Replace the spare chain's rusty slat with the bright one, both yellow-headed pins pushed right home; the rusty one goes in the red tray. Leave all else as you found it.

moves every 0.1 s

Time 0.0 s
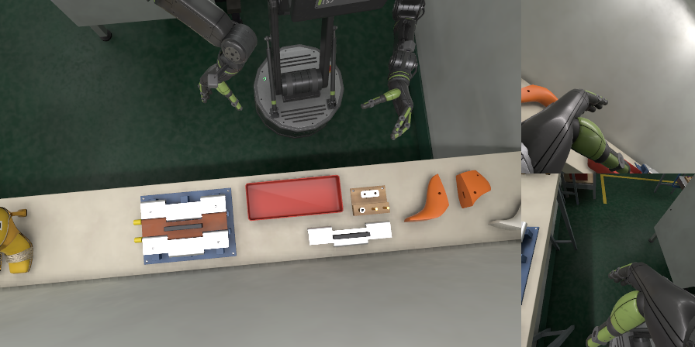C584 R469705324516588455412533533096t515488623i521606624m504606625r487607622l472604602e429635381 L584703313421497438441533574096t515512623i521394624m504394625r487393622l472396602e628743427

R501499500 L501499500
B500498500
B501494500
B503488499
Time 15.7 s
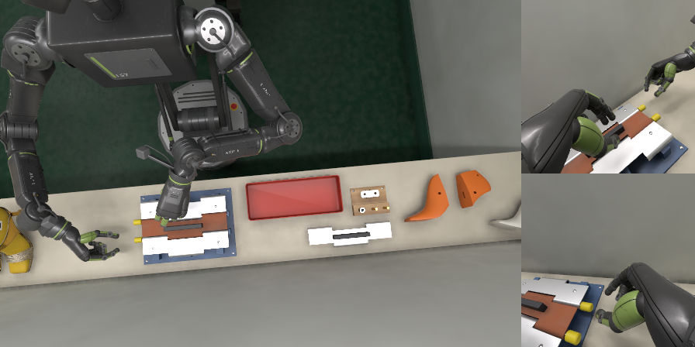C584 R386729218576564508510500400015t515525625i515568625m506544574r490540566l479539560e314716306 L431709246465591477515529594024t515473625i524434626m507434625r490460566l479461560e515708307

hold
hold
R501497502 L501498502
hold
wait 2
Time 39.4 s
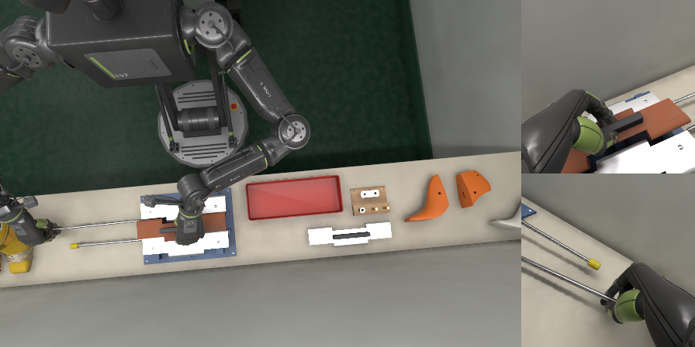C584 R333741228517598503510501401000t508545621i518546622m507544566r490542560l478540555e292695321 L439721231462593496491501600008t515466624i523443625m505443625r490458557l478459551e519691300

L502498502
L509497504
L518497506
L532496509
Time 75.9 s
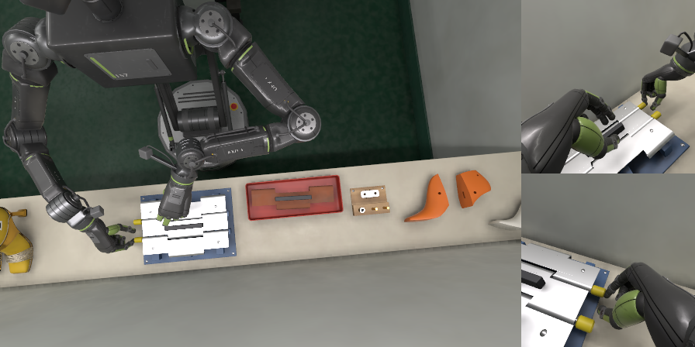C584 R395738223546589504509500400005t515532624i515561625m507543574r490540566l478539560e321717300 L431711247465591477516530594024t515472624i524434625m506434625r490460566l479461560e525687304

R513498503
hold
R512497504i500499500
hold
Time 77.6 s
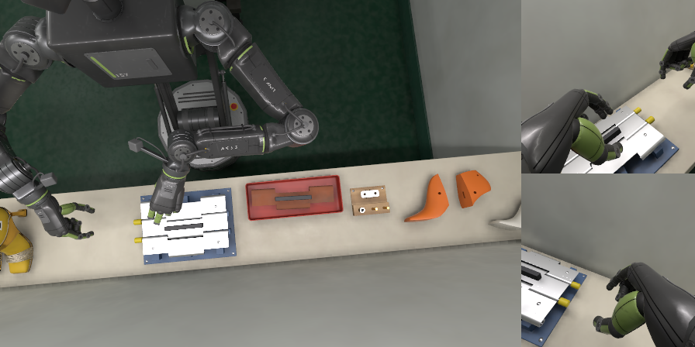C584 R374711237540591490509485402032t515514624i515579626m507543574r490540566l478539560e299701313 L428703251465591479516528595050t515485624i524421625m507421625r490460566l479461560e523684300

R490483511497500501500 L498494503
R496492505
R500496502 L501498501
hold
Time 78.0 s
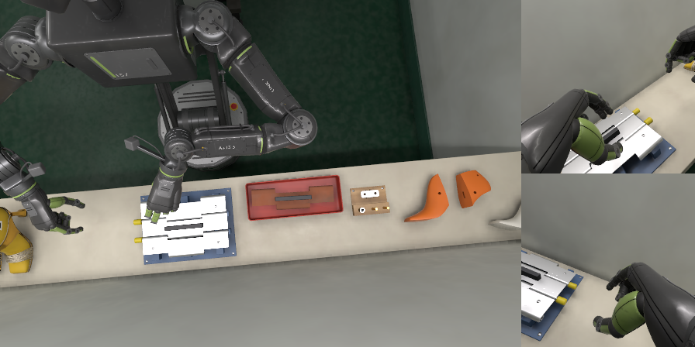C584 R371707240539591487510482402032t515514624i515579626m507543574r490540566l478539560e295698316 L427702251465591479516528595050t515485624i524421625m507421625r490460566l479461560e522683300

hold
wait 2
L500499502
L499499501
L499499501
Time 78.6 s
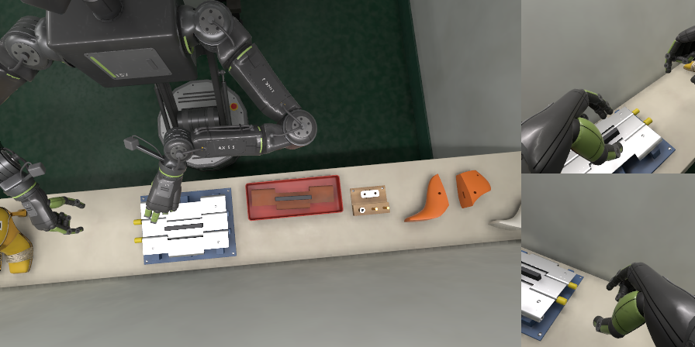C584 R371707240539591488510483402032t515514624i515579626m507543574r490540566l478539560e295698316 L427702251465591479516528595050t515485624i524421625m507421625r490460566l479461560e522683299

hold
hold
hold
hold
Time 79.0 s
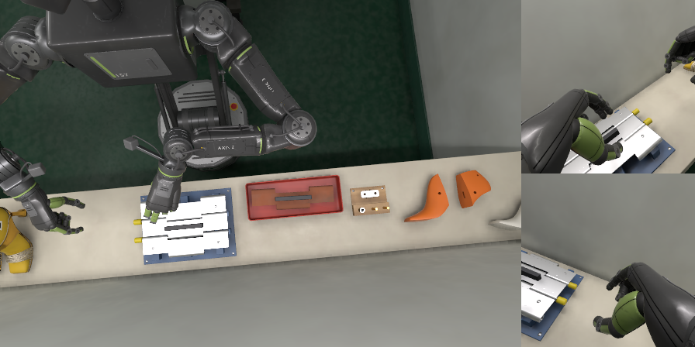C584 R371707240539591488510483402032t515514624i515579626m507543574r490540566l478539560e295698316 L427702251465591479516528595050t515485624i524421625m507421625r490460566l479461560e521683299

hold
hold
hold
hold
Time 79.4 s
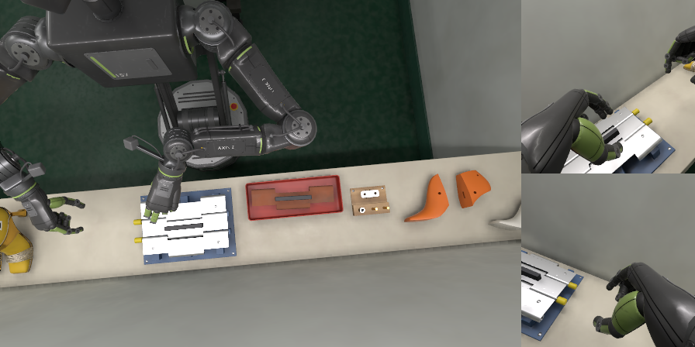C584 R371707240539591488510483402032t515514624i515579626m507543574r490540566l478539560e295698316 L427702251465591479516528595050t515485624i524421625m507421625r490460566l479461560e521683299

done
